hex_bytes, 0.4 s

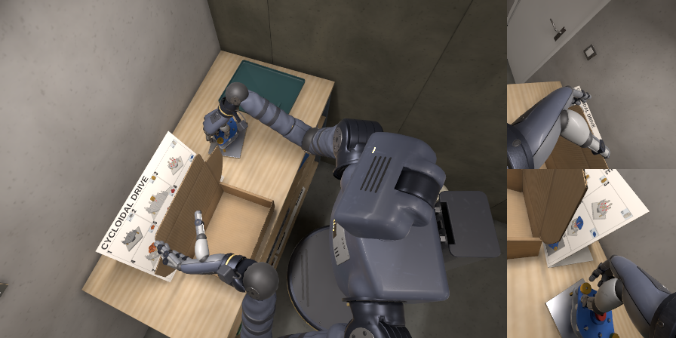R -244 1079 596, 0 100 0, -95 0 -33, 18, tips 15 24 124, 15 70 125, 6 43 75, -10 40 66, -21 39 59. L -254 750 180, -51 5 86, 82 -27 51, 96, tips 15 12 123, 21 -106 124, 4 -106 125, -13 -107 122, -28 -104 102. Base. Camera 1198, -10 91 40, 99 11 0

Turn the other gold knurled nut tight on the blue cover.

8BE7CF876800800800D07800800800800800800800800800800800800800800800800800800800800800000800800800800800800800800800800800800800800800800800800
